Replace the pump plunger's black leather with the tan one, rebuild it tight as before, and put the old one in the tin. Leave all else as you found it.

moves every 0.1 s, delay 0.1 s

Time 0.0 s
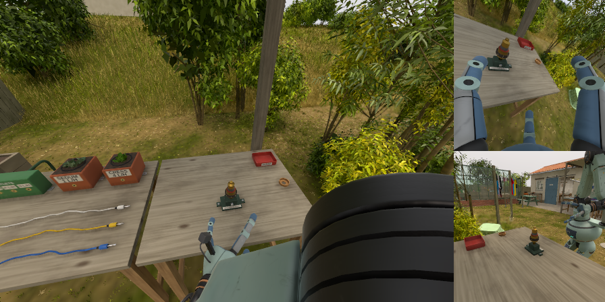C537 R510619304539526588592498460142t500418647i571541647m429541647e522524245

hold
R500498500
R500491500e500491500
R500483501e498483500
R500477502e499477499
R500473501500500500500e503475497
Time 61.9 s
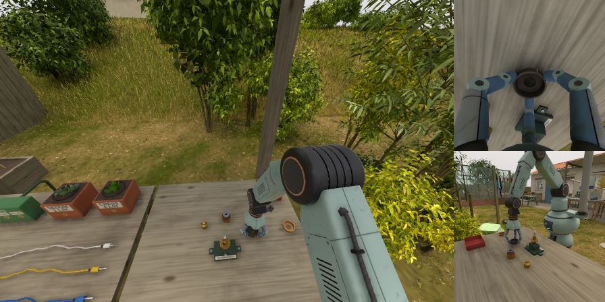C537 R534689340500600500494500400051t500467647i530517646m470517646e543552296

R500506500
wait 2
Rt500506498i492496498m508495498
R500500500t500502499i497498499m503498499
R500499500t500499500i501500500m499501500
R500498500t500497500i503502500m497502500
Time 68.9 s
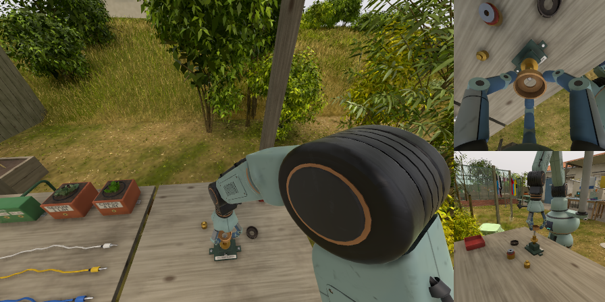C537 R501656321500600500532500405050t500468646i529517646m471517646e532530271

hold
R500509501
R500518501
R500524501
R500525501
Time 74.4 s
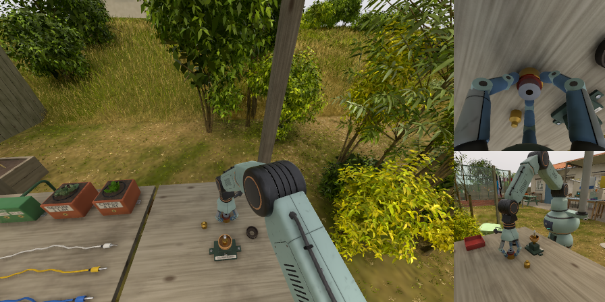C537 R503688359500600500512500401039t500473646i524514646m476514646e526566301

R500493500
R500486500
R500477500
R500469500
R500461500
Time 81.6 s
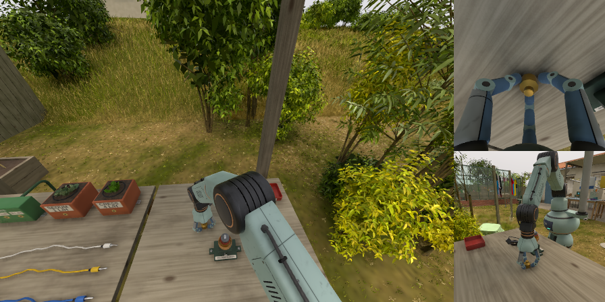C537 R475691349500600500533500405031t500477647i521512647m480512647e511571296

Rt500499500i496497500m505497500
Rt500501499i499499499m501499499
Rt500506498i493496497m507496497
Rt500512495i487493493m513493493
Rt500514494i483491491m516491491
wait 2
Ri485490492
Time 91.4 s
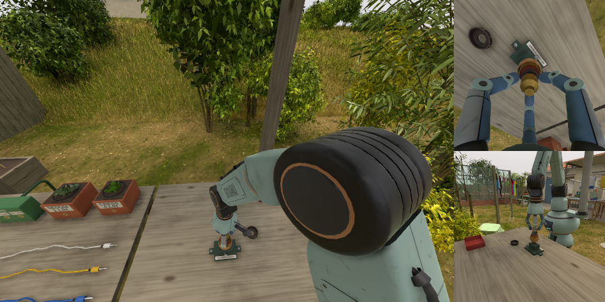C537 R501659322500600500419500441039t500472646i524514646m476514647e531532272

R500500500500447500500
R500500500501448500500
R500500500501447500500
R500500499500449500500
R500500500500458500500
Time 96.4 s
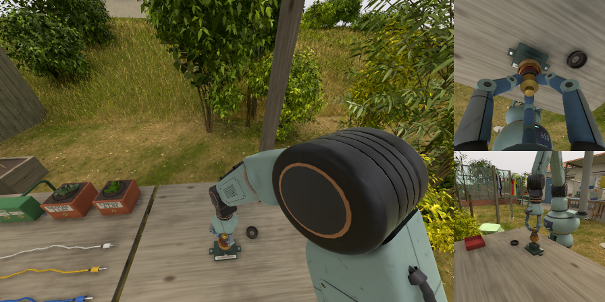C537 R501660321500600500599500488026t500479646i518511646m481510646e531532273

hold
hold
R500500500500497500500t500508497i489495495m511494495
R500500500500492500500t500503499i496498499m504498499
R500500500500483500500t500499500i501500500m499501500
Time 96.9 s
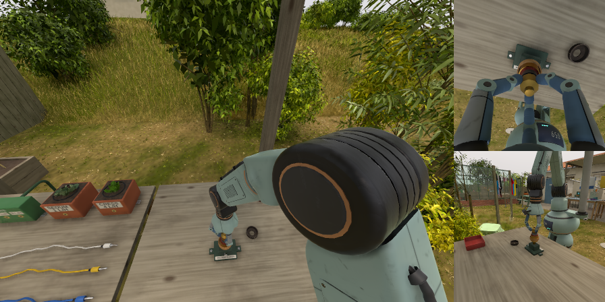C537 R501660321500600500599500484026t500479646i518511646m481510646e531532273

R500500500500473500500t500497500i503501500m498502500
R500500500500462500500t500496500i504501500m497503500
R500500500500452500500
R500500500500448500500t500498500i503501500m497502500
R500500500500448500500t500498500i502501500
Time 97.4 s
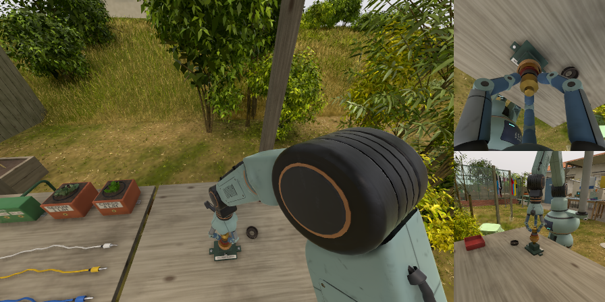C537 R501660322500600500591500541034t500474646i522512646m478513647e531532273

R500500500500448501500
R500500500500447501500
R500500500500447500500
R500500500500447500500
R500500500500448500500
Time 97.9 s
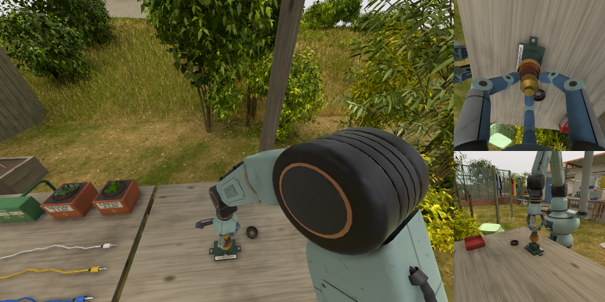C537 R501660322500600500516500599039t500473646i524513646m476514647e531532273

R500500500500448500500
R500500500500447500500
R500500500500447500500
R500500500500447500500
R500500500500448500500
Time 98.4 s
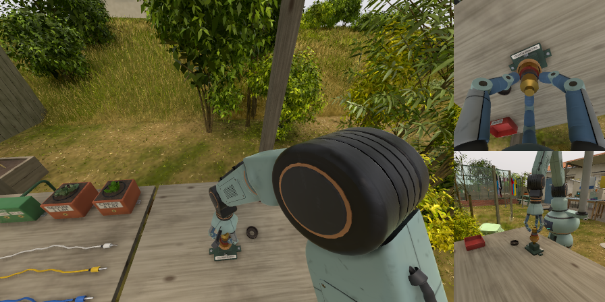C537 R501660321500600500427500568039t500473646i524513646m476514647e531532273

R500500500500448500500
R500500500500447500500
R500500500500447500500
R500500500500448500500
R500500500500448500500
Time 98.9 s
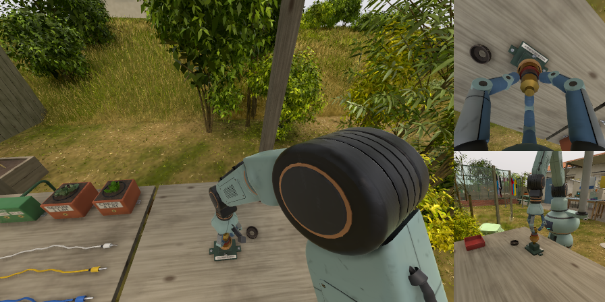C537 R501660321500600500403500476039t500473646i524513646m476514647e531532273

R500500500500447500500
R500500500500448500500
R500500500500447500500
R500500500500447500500
R500500500500449500500
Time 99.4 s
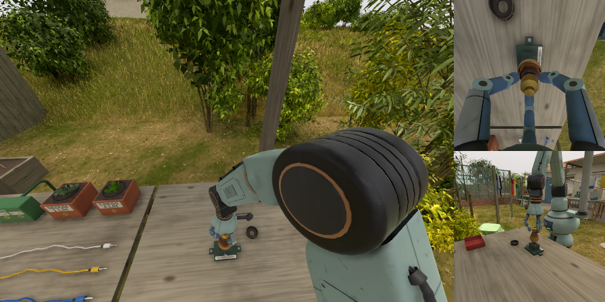C537 R502660322500600500476500403039t500473646i524513646m476514647e531532273

R500500500500459500500
R500500500500470500500
R500500500500484500500
hold
hold
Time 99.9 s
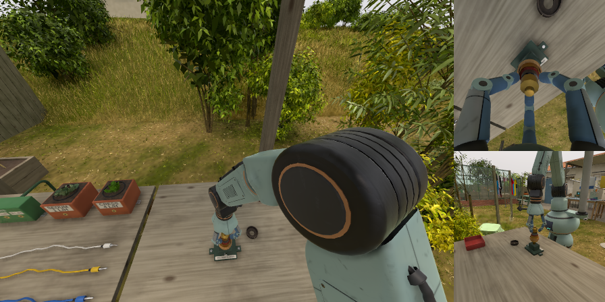C537 R501660322500600500532500405039t500473646i524513646m476514647e531532273

R500500500500500501500t500504500i496498500m504498500
hold
R500500500500500500500t500504500i496498500m504498500
Rt500504500i496498500m504497500
Rt500504500i496498500m504497500
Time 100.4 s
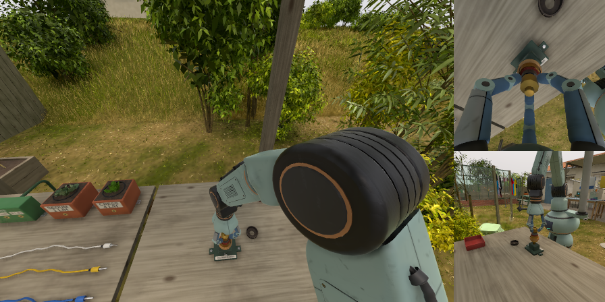C537 R501660322500600500532500405031t500477646i520511646m479512647e531532273

Rt500500499i499499499m502499499
Rt500504498i493496497m507496497
Rt500509496i488493493m513493493
R500500500500501500500t500511495i485492492m515491492
R500500500500508500500
R500500500500517500500t500510496i486492493m514492493
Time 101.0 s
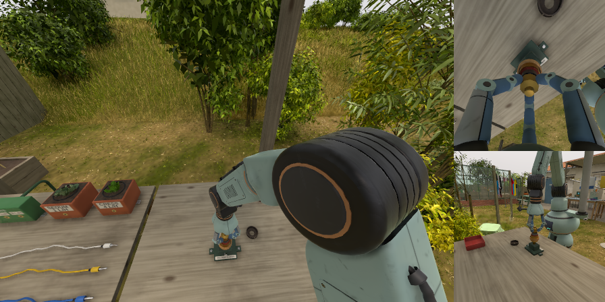C537 R501660321500600500530500405027t500479645i519510646m481511646e531532273

R500500500500533500500
R500500500500547500500i485493493
R500500500500553500500i485494493
R500500500500554500500
R500500500500554500500
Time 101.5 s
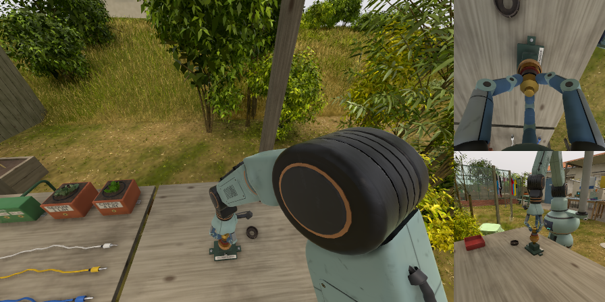C537 R501660321500600500448500415026t500479645i519510646m482511646e531532273

R500500500500554500500
R500500500500554500500
R500500500499555500500
R500500500499555500500
R500500500500554500500
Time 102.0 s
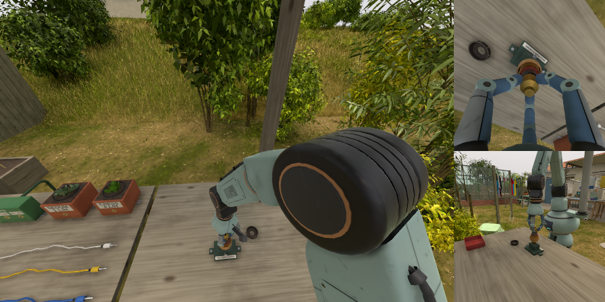C537 R501660321500600500400500500026t500479645i519510646m482511646e531532273

R500500500500554500500i485494493m513490493
R500500500500554500500
R500500500500555500500
R500500500500555500500
R500500500500555500500
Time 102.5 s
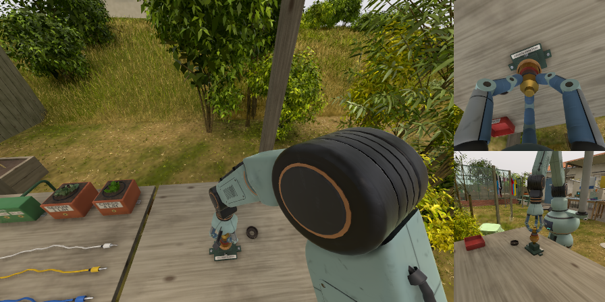C537 R501660321500600501447499585026t500479645i519510646m482511646e531532273

R500500500500554500500
R500500500500554500500
R500500500500554500500
R500499500500555500500
R500499500500554500500
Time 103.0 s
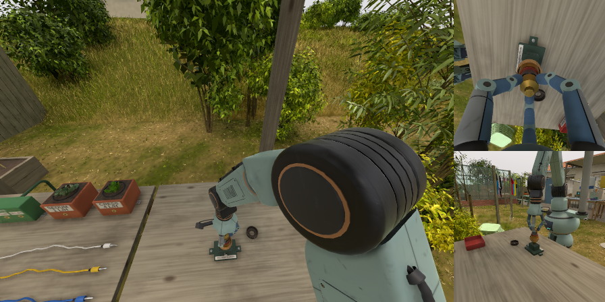C537 R501660321500600500535500594026t500479645i519510646m482511646e531532273

R500500500500554500500
R500500500500554500500i485495493
R500499500500554500500
R500499500500552500500
R500499500500543500500
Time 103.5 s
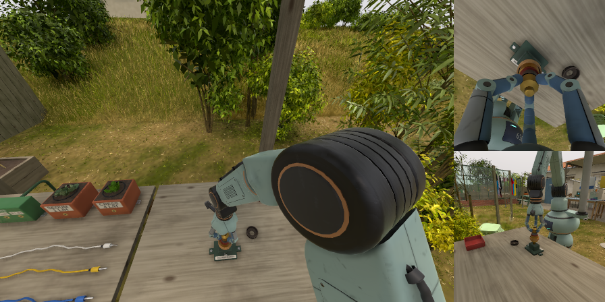C537 R501660321500600500598500520026t500479646i519510646m482511646e531532273

R500499500500531500500
R500499500500517500500
hold
hold
hold
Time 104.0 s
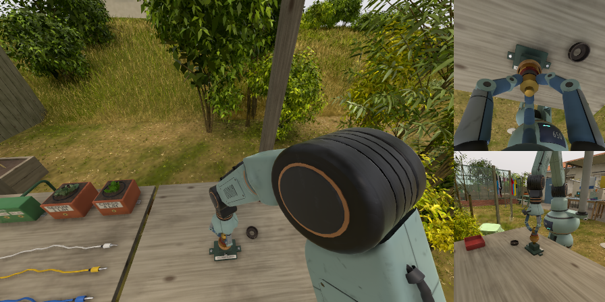C537 R501660321500600500598500482026t500479646i518510646m481511646e531532273

hold
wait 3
R500498500500497500500t500505498i492497497m507495497
R500498500500492500500t500499500i499500500m501500500
R500499500500483500500t500498500i502501500m498501500
R500499500500474500500t500497500i503502500m497502500
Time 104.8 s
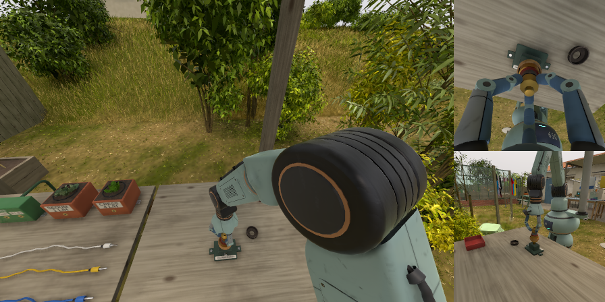C537 R501660321500600500600500491029t500477646i519511646m480511647e531532273

R500500499500462500500
R500500499500452500500i502501500m498502500
R500500500500448500500t500498500i502501500m498501500
R500500500500448500500
R500500500500447500500t500498501m499501500
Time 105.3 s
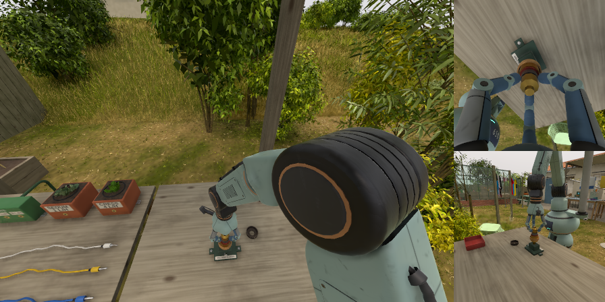C537 R501660321500600500576500565036t500474646i522513646m477513647e531532273

R500500500500447501500i501501501
R500500500500448501500
R500500500500448500500i501500500
R500500500500447500500
R500500500500447500500
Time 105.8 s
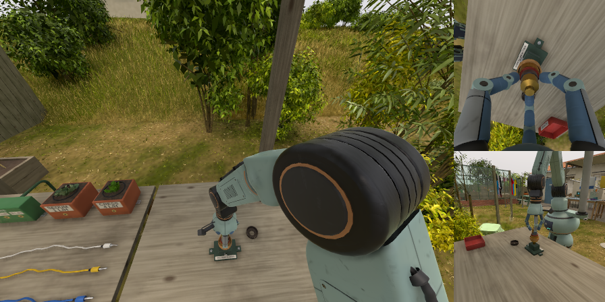C537 R501660321500600500477500597039t500472647i524514647m476514647e531532272

R500500500500447500500
R500500500500447500500
R500500500500447500500
R500500501500448500500
R500500501500448500500
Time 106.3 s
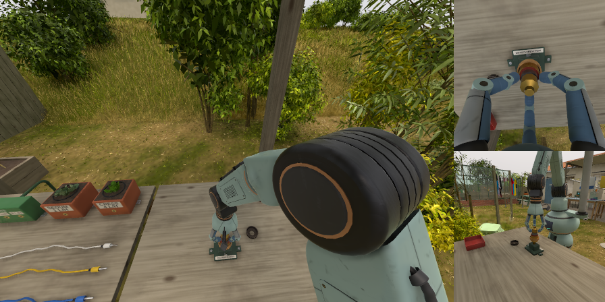C537 R501660321500600500410500543039t500472647i524513646m476514647e531532272

R500500500500448500500
R500500499500447500500
R500500499500447500500
R500500500500447500500
R500500500500447500500
